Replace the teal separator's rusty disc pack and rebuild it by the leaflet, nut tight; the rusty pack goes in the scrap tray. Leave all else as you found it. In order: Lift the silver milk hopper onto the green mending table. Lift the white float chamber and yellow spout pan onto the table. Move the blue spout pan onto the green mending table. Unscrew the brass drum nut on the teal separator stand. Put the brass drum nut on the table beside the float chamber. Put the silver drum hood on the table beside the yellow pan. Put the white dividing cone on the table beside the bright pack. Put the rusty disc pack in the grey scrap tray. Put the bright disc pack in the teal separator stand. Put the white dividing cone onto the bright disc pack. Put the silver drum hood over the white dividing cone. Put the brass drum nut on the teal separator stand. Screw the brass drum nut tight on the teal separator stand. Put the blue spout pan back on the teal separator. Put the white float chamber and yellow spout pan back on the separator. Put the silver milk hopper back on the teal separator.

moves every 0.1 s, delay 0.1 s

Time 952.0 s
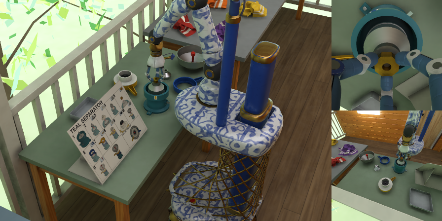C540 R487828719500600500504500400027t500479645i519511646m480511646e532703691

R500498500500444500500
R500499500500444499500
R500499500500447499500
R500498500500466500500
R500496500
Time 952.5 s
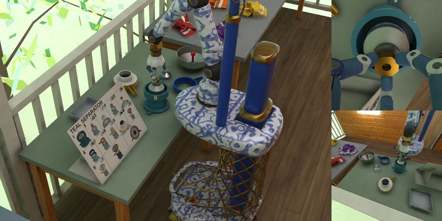C540 R486828719500600500581500441027t500479645i519510646m480511646e534703694

hold
R500499500499500500500
hold
hold
R499492502500502500500t500521489i472487482m529482480
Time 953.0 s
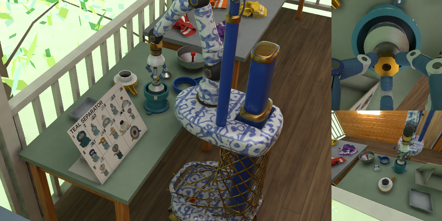C540 R486827719500600500582500443027t500479645i519510646m480511646e535703694

R498485507500505500500t500522488i471486481m530482479
R496488521500509500500t500523488e498500501
R493496536500513500500i471486481
R489504546500517500500
R488510551501519500500
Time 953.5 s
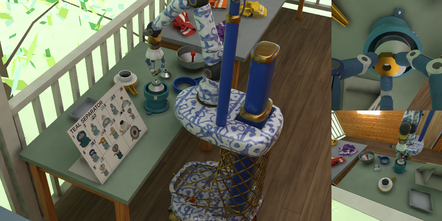C540 R483824733500600499569499428027t500479645i518510645m480511646e532705698

R489514552501520500500
R489517552501519500500
R489519552501519500500
R488521551501520500500
R488522550501520500500
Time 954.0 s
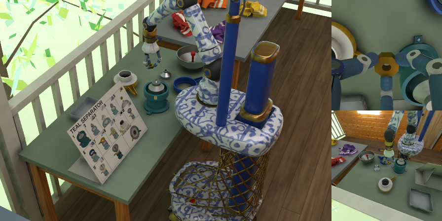C540 R477833760501600499539499408027t500479645i518510645m480511646e520718715

R489524549501519501500
R489526548502519501500
R489528547502520500500
R489531544501520500500
R490534542501519501500
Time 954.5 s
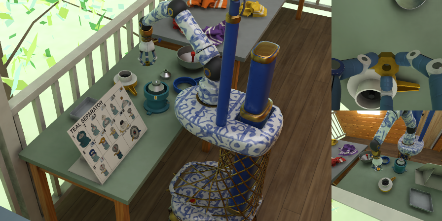C540 R472848785501600499504499400027t500479645i518510645m480511646e511739731

R492538535502518501500
R493540525502517501500e487545514
R495535513501511501500
R498527505
R500518501
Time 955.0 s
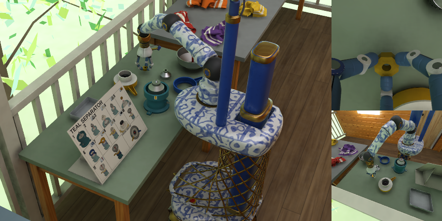C540 R470867797500600499481499402027t500479645i518510645m480511646e506759739

R500512500
R500506499
R500502500
R500500500
hold
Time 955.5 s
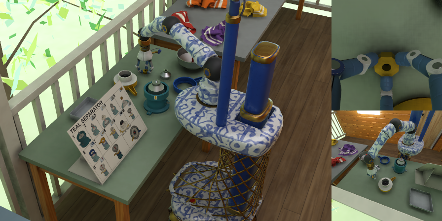C540 R470870797500600500481500402027t500479645i518510645m480511646e506762739

Rt500517492i477490487m525486485
Rt500506498i492496497m509495497
R500499500t500499500i501500500m499500500
Rt500499500i501500500m499500500
Rt500498499i501501499m499501499
R500498500t500498499i501501499m499501499
